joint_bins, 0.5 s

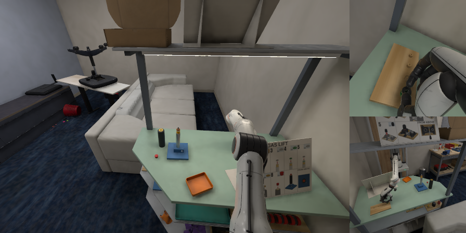R joints 14 60 53 -61 68 89, 820 -311 34, 21 -2 -98, -12 -99 0, 5, tips 24 47 155, 25 84 157, 9 63 96, -14 59 86, -31 57 78. Torso joints 496. Base. Camera 31 162 762, 83 6 -56, 7 -100 0

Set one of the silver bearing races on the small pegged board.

128 130 128 128 126 131 0 128 128 128 128 128 128 128 128 128 128 128 128 128 128 128 128 128 128 128
